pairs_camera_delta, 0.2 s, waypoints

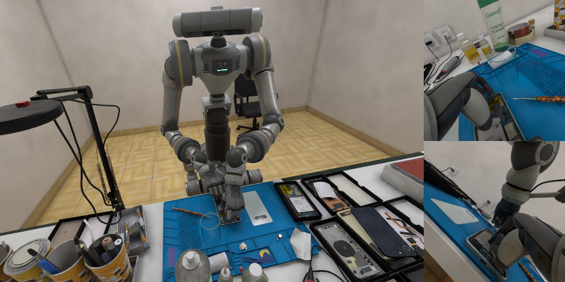R 45 220 707, 33 94 -11, 31 -22 -93, 0, tips 17 37 68, 14 43 105, 5 36 63, -8 34 56, -19 33 50. L 39 254 640, -29 86 43, -18 -49 85, 6, tips 15 -26 91, 15 -51 92, 5 -37 55, -8 -35 49, -18 -34 44. Camera 555, -6 -87 -49

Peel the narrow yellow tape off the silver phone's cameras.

R: position x=-1 y=+12 z=+5 rotation rx=+1.0 ry=-0.2 rz=+0.6 thumb thumb_x=+0 thumb_y=+1 thumb_z=+0 index index_x=-3 index_y=+0 index_z=-1 middle middle_x=+0 middle_y=+0 middle_z=+0 ring ring_x=+0 ring_y=+0 ring_z=+0 little little_x=+0 little_y=-1 little_z=+1 | L: position x=+0 y=+2 z=-1 rotation rx=+0.1 ry=+0.0 rz=+0.0 grip=-6 thumb thumb_x=+0 thumb_y=-4 thumb_z=-2 index index_x=+1 index_y=+4 index_z=-2 middle middle_x=+0 middle_y=+0 middle_z=-1 ring ring_x=+0 ring_y=+0 ring_z=-1 little little_x=+0 little_y=+0 little_z=+0
